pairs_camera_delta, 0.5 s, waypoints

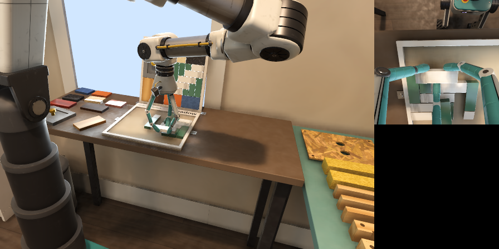R -82 15 896, -5 88 47, -69 -37 62, 34, tips 0 -23 199, 20 11 199, -22 13 200. Base. Camera 477, 5 -88 -47

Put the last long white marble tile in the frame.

position x=-60 y=-3 z=+7 rotation rx=+0.0 ry=-0.8 rz=-0.3 grip=-15 thumb thumb_x=+0 thumb_y=+1 thumb_z=+0 index index_x=-4 index_y=+0 index_z=-1 middle middle_x=+7 middle_y=-4 middle_z=-2
